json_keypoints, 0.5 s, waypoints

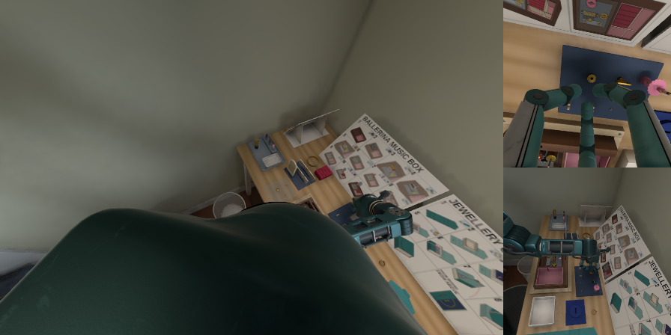R 461 -303 848, 8 -7 -99, -85 -53 -3, 20, tips 0 -18 152, 16 9 152, -16 9 152. Base. Camera 89 29 1607, 43 22 -88, 45 -89 0
{"arm": {"points": [452.0, -295.2, 967.6, 478.3, -292.5, 848.9, 444.5, -313.7, 847.6], "thumb": [0.0, -18.1, 151.9], "index": [15.8, 9.1, 152.3], "middle": [-15.9, 9.2, 152.2]}, "base": [0.0, 0.0, 0.000]}

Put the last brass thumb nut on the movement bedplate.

{"arm": {"points": [468.2, -316.0, 955.3, 485.1, -305.0, 835.4, 451.1, -326.3, 835.3], "thumb": [0.0, -18.2, 151.9], "index": [16.0, 9.4, 152.4], "middle": [-16.6, 9.2, 152.4]}}
